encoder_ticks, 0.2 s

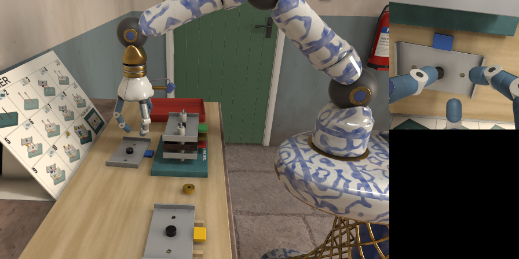R joints 4 41 8 75 -6 64 -61, 618 14 113, 1 0 -100, 40 92 1, 38, tips 0 -28 146, 23 13 146, -23 13 146. Torso joints 526. Base. Camera 440 758 487, 3 -89 -45, -100 -4 2
2089,2511,2141,2898,1981,2780,1353,38,0,-28,146,23,13,146,-23,13,146,526,0,0,2048

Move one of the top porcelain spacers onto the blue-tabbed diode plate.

2092,2407,2158,3005,1985,2784,1333,39,0,-28,146,23,13,146,-24,13,146,526,0,0,2048
